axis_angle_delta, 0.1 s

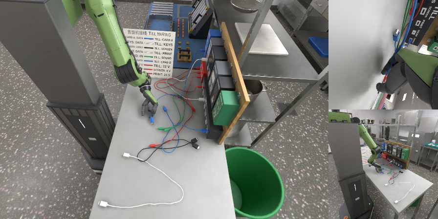R -97 -364 839, -87 27 -42, -21 -96 -19, 15, tips 15 26 124, 15 68 126, 7 44 74, -10 40 66. Base. Camera -649 -487 1628, 61 3 -79, 7 -100 2

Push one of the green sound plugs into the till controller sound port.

position: 0.3 0.0 1.2; rotation: -0.73 0.35 0.58 0.9; gripper: 1.8; thumb: 0.0 -0.2 0.0; index: 0.0 0.2 0.0; middle: 0.0 0.0 0.0; ring: 0.0 0.0 0.0
base: 0.0 0.0 0.0
